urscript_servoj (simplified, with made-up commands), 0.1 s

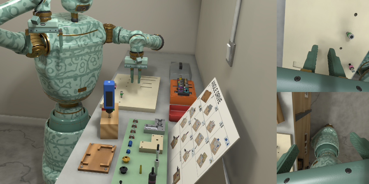R joints 154 64 -99 112 -118 152 -157, 378 -316 312, 0 0 -100, -53 -84 0, 110. L joints 99 26 -75 102 137 -131 73, 497 94 109, 0 0 -100, -77 -64 0, 23. Torso joints 224. Base. Camera 1426 -858 631, -63 66 -40, 71 70 4
right: servoj([2.6891, 1.1156, -1.7325, 1.9559, -2.0554, 2.6537, -2.7398])
right: rq_move(0)
left: servoj([1.7270, 0.4600, -1.3003, 1.7750, 2.3849, -2.2941, 1.2657])
left: rq_move(202)
set_torso([0.224])
set_base([0.000, 0.000, 0.0000])

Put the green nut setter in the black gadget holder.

right: servoj([2.6887, 1.1159, -1.7315, 1.9561, -2.0548, 2.6530, -2.7389])
left: servoj([1.7319, 0.3582, -1.3244, 1.7801, 2.3695, -2.2603, 1.3283])
